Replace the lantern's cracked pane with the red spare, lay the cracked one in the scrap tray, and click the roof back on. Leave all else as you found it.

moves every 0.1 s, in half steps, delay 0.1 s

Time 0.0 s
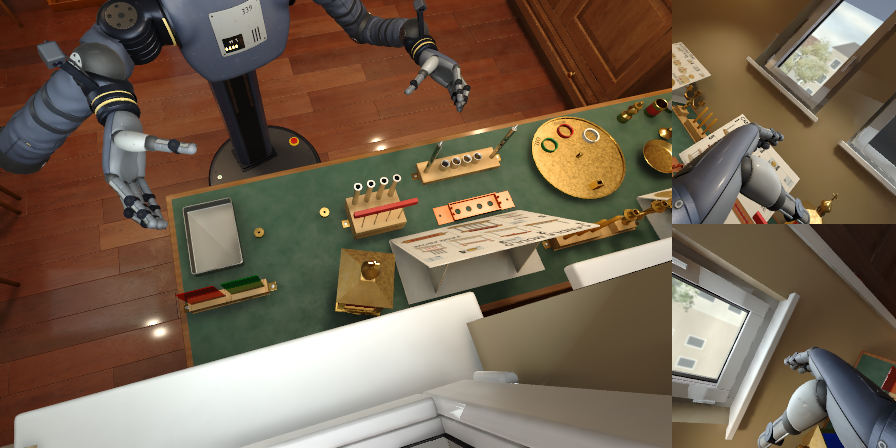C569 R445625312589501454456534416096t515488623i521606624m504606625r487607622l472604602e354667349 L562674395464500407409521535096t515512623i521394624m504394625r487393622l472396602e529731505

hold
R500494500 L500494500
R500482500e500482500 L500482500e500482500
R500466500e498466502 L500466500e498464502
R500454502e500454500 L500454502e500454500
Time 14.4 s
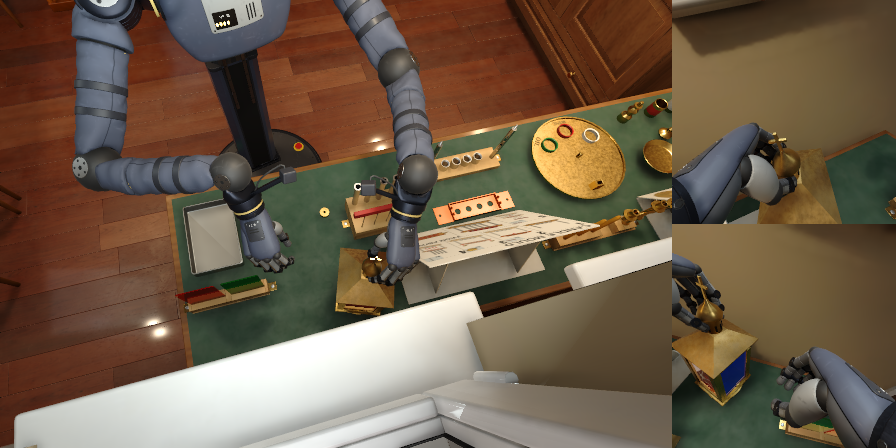C569 R481701310535594504511500401020t515529625i521564625m504564625r488565622l473567610e385680347 L527696300460590481477510597021t515472624i521433625m503438625r488441622l473439609e542673411

hold
hold
L500496502
L500494502
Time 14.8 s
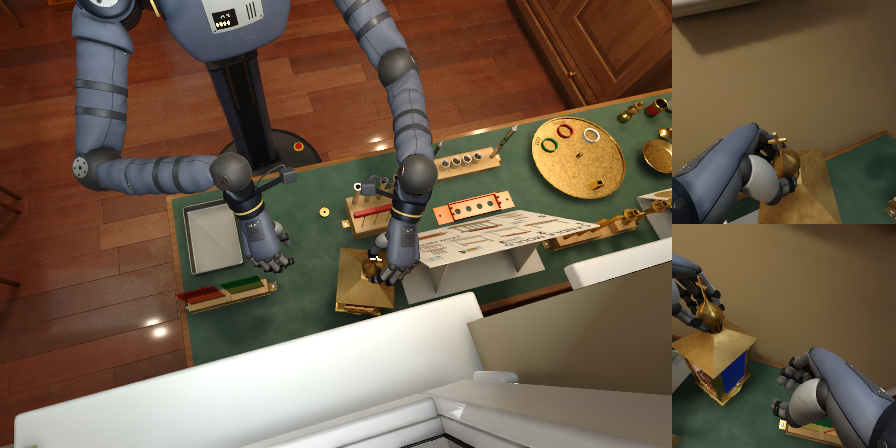C569 R481701310535594504511500401020t515529625i521564625m504564625r488565622l473567610e385680347 L527696300460590481477510597021t515472624i521433625m503438625r488441622l473439609e542673411

L502476502
R504500503 L505454503
R520498502500502500500 L518432512
R542500503500506500500 L534426523
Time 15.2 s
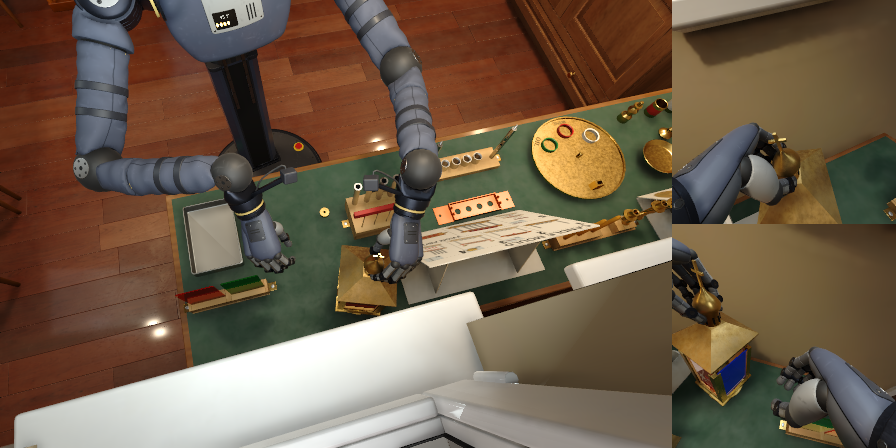C569 R483701310535594504510501401020t515529625i521564625m504564625r488565622l473567610e387680347 L528688301460590481477510597021t515472624i521433625m503438625r488441622l473439609e544670411

R569502504498508500500 L556440536e540476525
R589506506498510500500 L574460546e546484536
R597508504500510500500 L583476554e544492542
R597512504500512500500 L583482554
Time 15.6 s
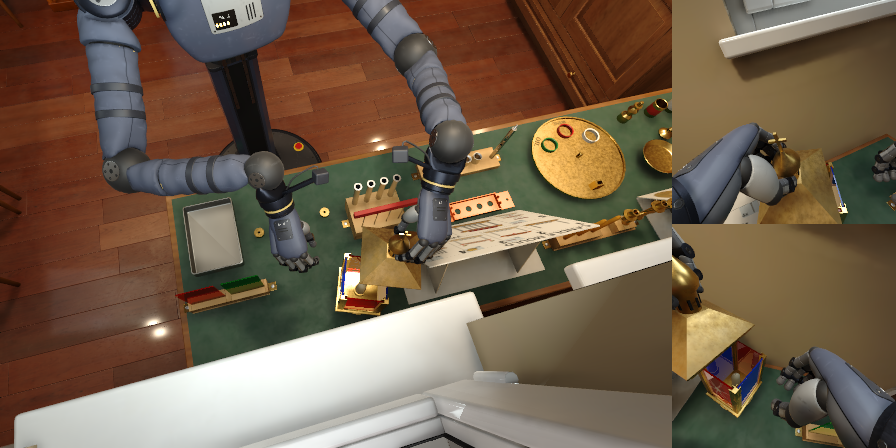C569 R500703311535594502503501400020t515529625i521564625m504564625r488565622l473567610e405680347 L543678310460590481477510597021t515472624i521433625m503438625r488441622l473439609e553667418

R593514503498512500500 L581486553
R591518504498512500500 L579484553
R589520504498510500500e593480525 L577484551
R583524505500510500500e584476528 L572486547
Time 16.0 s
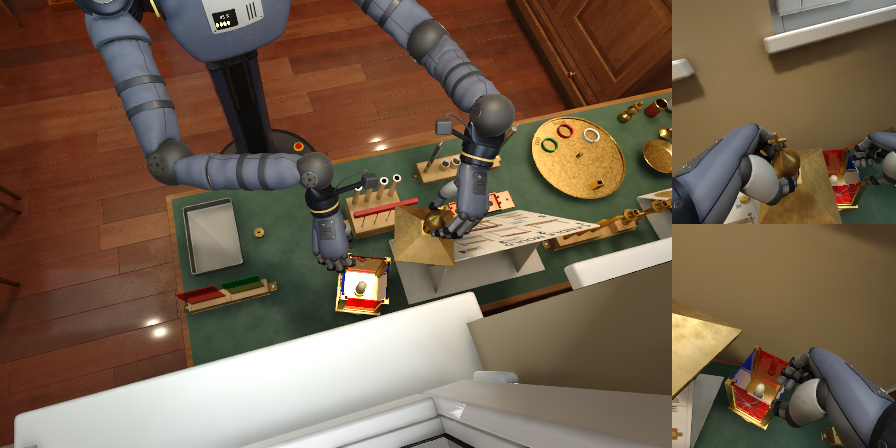C569 R521707312535594499495500400020t515529625i521564625m504564625r488565622l473567610e426677352 L560675321460590481477510597021t515472624i521433625m503438625r488441622l473439609e560666426

R565520503500508500500e567472522 L557490538
R544514503498506500500e544472513 L539492527
R521506498e522480504 L520494514
R504502499e505486497 L505494503500500500500
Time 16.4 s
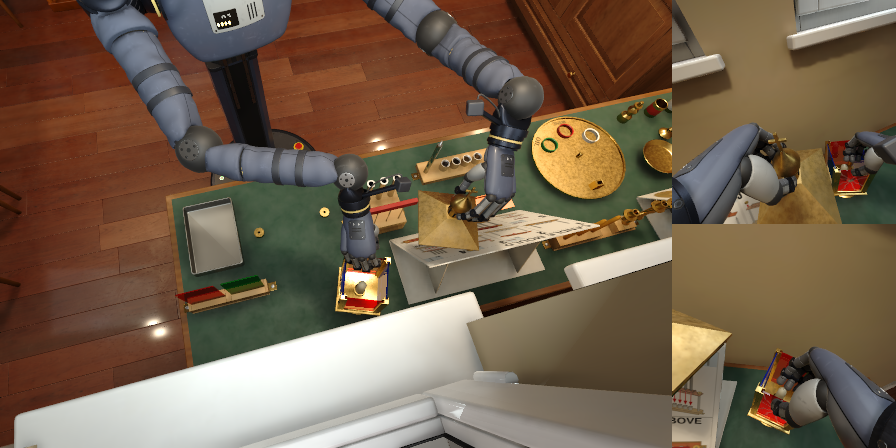C569 R531710312534594497491500400020t515529625i521564625m504564625r488565622l473567610e437672356 L570674328460590481477510597021t515472624i521433625m503438625r488441622l473439609e563665431

R498500500500500498500 L498496500
hold
hold
hold
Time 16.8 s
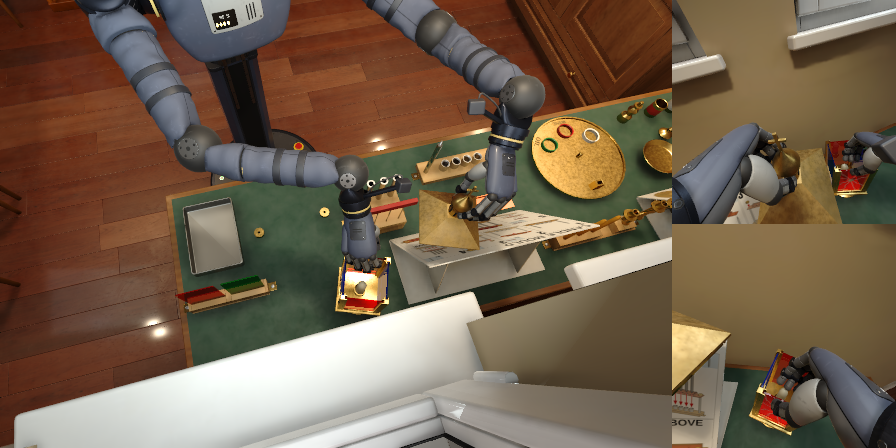C569 R531710312535594497491500400020t515529625i521564625m504564625r488565622l473567610e437671355 L569674327460590481477510597021t515472624i521433625m503438625r488441622l473439609e563664430

hold
hold
R496498499
L498496502
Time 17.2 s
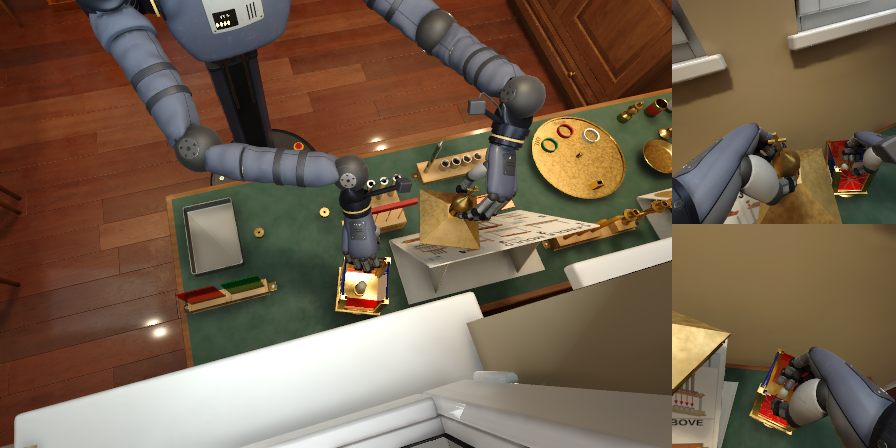C569 R531710312535594497491500400020t515529625i521564625m504564625r488565622l473567610e437671355 L569674327460590481477510597021t515472624i521433625m503438625r488441622l473439609e563664430

hold
hold
hold
R500514500e500498498
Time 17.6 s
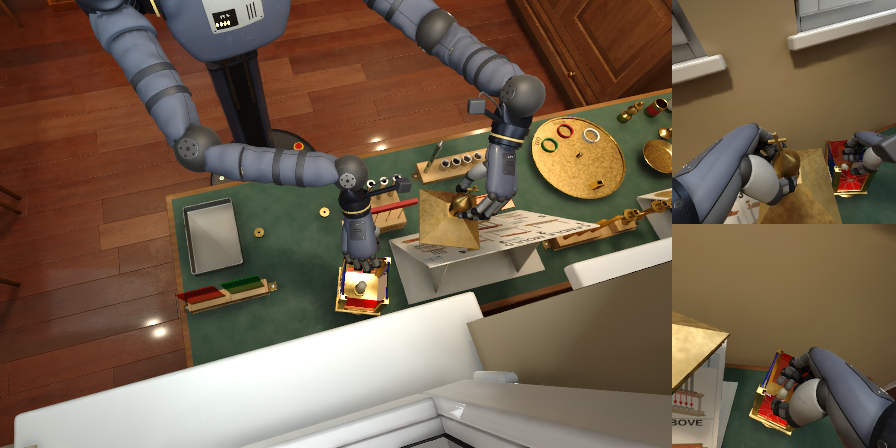C569 R531710312535594497491500400020t515529625i521564625m504564625r488565622l473567610e437671355 L569674328460590481477510597021t515472624i521433625m503438625r488441622l473439609e563664431

R500528500e498496498
R498536500e499494496
R498536502e499494496
R498534502e500496498
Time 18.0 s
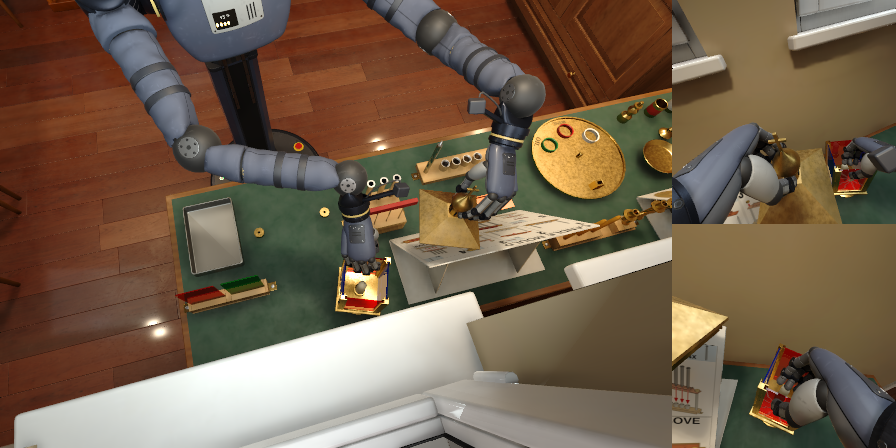C569 R531717312535594497491500400020t515529625i521564625m504564625r488565622l473567610e436670354 L569674328460590481477510597021t515472624i521433625m503438625r488441622l473439609e563664431

R500528500e502492498
R500516500e502492498
hold
hold
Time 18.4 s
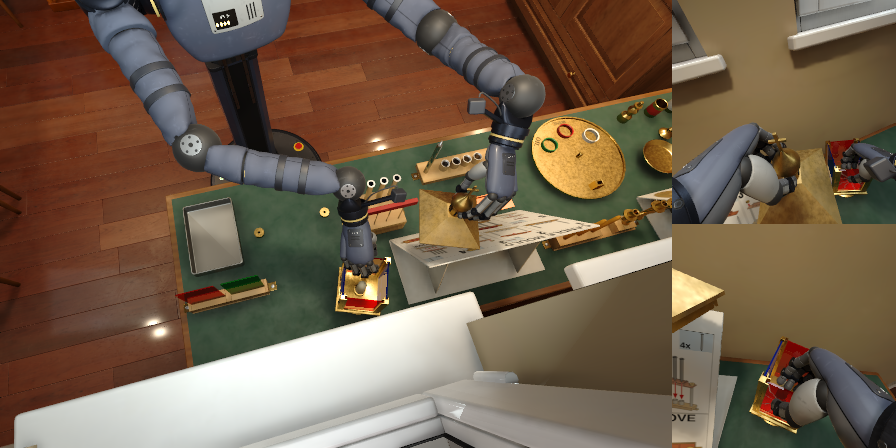C569 R531721312535594497491500400020t515529625i521564625m504564625r488565622l473567610e437669354 L569674328460590481477510597021t515472624i521433625m503438625r488441622l473439609e563664431

Rt500505500i500496500m500495500r500495500l500495500
Rt500506500l500494500
Ri500496500m500495500r500494500l500494500
Rt500505500i500495500m500494500r500494500l500494500
Rt500505500m500495500r500494500l500494500
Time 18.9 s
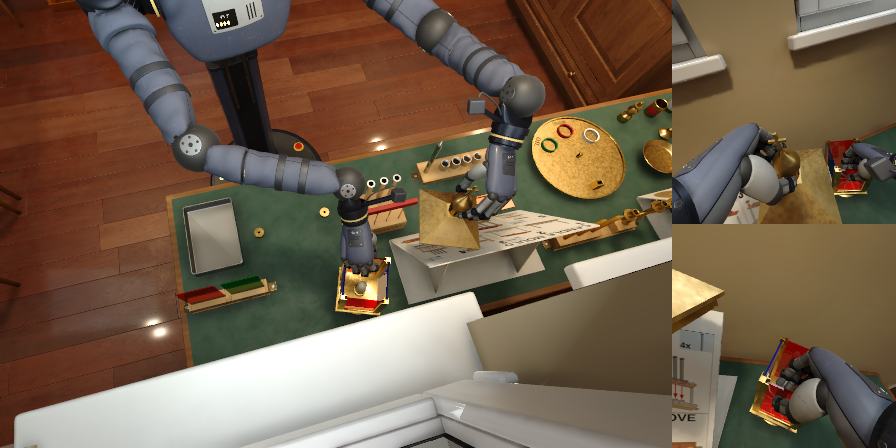C569 R531721312535594497491500400010t515534625i521560625m504559626r488560622l472561610e437669354 L569674328460590481477510597021t515472624i521433625m503438625r488441622l473439609e563664431

Rt500505500i500495500m500494500r500494500l500494500
Rt500505500i500495500m500494500r500494500l500495500
Ri500495500
Rt500503499i500497500m500498499r500499499l500497500
